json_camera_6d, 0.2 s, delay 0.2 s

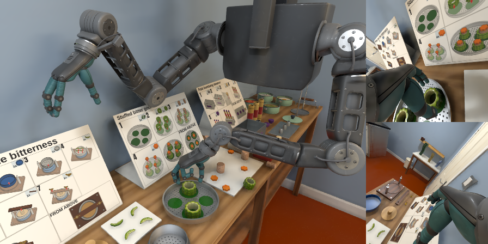R -279 -43 607, 0 92 40, -63 31 -71, 96, tips 15 -12 123, 21 106 124, 4 106 125, -13 107 122. L 23 212 848, 0 92 39, 100 -2 3, 65, tips 15 -7 124, 24 -87 125, 7 -87 125, -10 -41 60. Camera 1427, 0 -92 -40
{"right": {"position": [-0.279, -0.043, 0.607], "rotation": [0.773, 0.253, -0.582, -0.635, 0.307, -0.709], "gripper": 0.096, "thumb": [0.015, -0.012, 0.123], "index": [0.021, 0.106, 0.124], "middle": [0.004, 0.106, 0.125], "ring": [-0.013, 0.107, 0.122]}, "left": {"position": [0.023, 0.212, 0.848], "rotation": [-0.031, -0.386, 0.922, 0.999, -0.017, 0.027], "gripper": 0.065, "thumb": [0.015, -0.007, 0.124], "index": [0.024, -0.087, 0.125], "middle": [0.007, -0.087, 0.125], "ring": [-0.010, -0.041, 0.060]}}

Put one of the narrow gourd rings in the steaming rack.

{"right": {"position": [-0.279, -0.043, 0.607], "rotation": [0.773, 0.253, -0.582, -0.635, 0.307, -0.709], "gripper": 0.096, "thumb": [0.015, -0.012, 0.123], "index": [0.021, 0.106, 0.124], "middle": [0.004, 0.106, 0.125], "ring": [-0.013, 0.107, 0.122]}, "left": {"position": [0.050, 0.176, 0.898], "rotation": [0.227, -0.380, 0.896, 0.974, 0.081, -0.212], "gripper": 0.067, "thumb": [0.015, -0.005, 0.124], "index": [0.024, -0.087, 0.125], "middle": [0.007, -0.088, 0.125], "ring": [-0.010, -0.040, 0.065]}}
